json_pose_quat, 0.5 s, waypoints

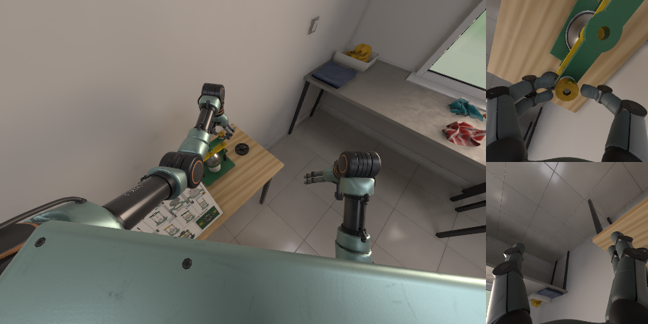R 437 -284 263, 27 -11 -96, 1 99 -11, 126, tips 0 -75 146, 12 74 147, -12 74 147. L 640 179 233, 0 0 -100, 17 99 0, 36, tips 0 27 130, 12 -25 131, -12 -27 130. Base. Camera 123 8 842, 53 6 -85, 12 -99 0
{"right": {"position": [0.437, -0.284, 0.263], "rotation": [0.138, -0.002, 0.989, -0.057], "gripper": 0.126, "thumb": [0.000, -0.075, 0.146], "index": [0.012, 0.074, 0.147], "middle": [-0.012, 0.074, 0.147]}, "left": {"position": [0.640, 0.179, 0.233], "rotation": [0.001, 0.086, 0.996, -0.002], "gripper": 0.036, "thumb": [0.000, 0.027, 0.130], "index": [0.012, -0.025, 0.131], "middle": [-0.012, -0.027, 0.130]}, "base": [0.000, 0.000, 0.000]}

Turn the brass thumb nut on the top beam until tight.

{"right": {"position": [0.436, -0.284, 0.263], "rotation": [0.138, -0.002, 0.989, -0.058]}, "left": {"rotation": [0.000, -0.440, 0.898, 0.000], "gripper": 0.035, "thumb": [0.000, 0.026, 0.129], "middle": [-0.012, -0.026, 0.130]}}
